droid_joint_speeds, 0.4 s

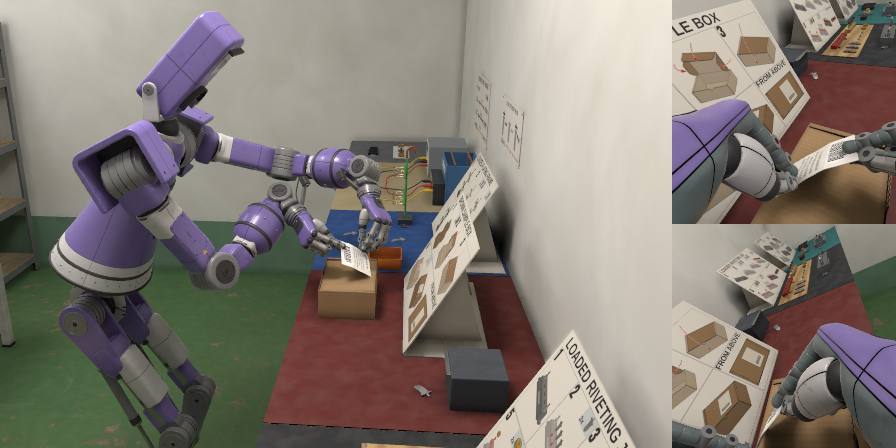R joints 51 -11 -55 96 -54 -115 146, 510 15 977, 88 0 -47, -7 -99 -11, 0, tips 7 45 123, 18 45 124, 6 44 69, -10 41 61. L joints 89 35 -62 77 95 -64 -6, 567 63 961, -30 -30 -91, -71 71 0, 0, tips 15 -41 125, 21 -51 126, 4 -50 125, -12 -51 122. Torso joints 447. Base. Camera 634 -1560 1586, -8 94 -33, 100 9 0

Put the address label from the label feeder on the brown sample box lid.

[0.15, 0.25, -0.33, 0.06, 0.04, 0.00, -0.33, 1.00, 0.000, 0.017, -0.003, 0.003, -0.022, -0.007, 0.000, 0.000, -0.001, 0.000, 0.001, 0.001, 0.00, 0.00, 0.00, 0.00, 0.00, 0.00, 0.00, 1.00, 0.000, 0.000, 0.000, 0.000, 0.000, 0.000, 0.000, 0.000, 0.000, 0.000, 0.000, 0.000, -0.001, 0.000, 0.000, 0.000]
